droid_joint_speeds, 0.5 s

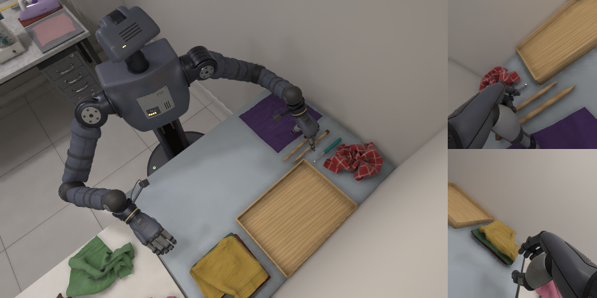R joints 32 44 -26 120 38 -57 23, 585 -176 922, 46 20 -86, 79 35 50, 35, tips 16 22 124, 21 72 125, 4 72 125, -12 72 121, -27 75 109. L joints -3 52 22 114 46 -81 18, 467 480 835, 3 1 -100, -98 -22 -3, 71, tips 15 12 123, 15 -105 124, 6 -43 74, -10 -39 67, -21 -39 60. Torso joints 586. Base. Camera 844 -22 1835, -45 17 -88, 47 88 -8

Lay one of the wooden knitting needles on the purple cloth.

[0.00, 0.00, 0.00, 0.00, 0.00, 0.00, 0.00, 0.63, 0.000, 0.000, 0.000, 0.000, 0.000, 0.000, 0.000, 0.000, 0.000, 0.000, 0.000, 0.000, 0.000, 0.000, 0.000, -0.01, 0.00, 0.00, -0.01, 0.00, 0.01, -0.01, 0.64, 0.002, -0.051, -0.033, 0.002, 0.050, -0.030, 0.000, 0.000, 0.000, 0.000, 0.000, 0.000, 0.000, 0.000, 0.000, 0.000, 0.000, 0.000, 0.000]
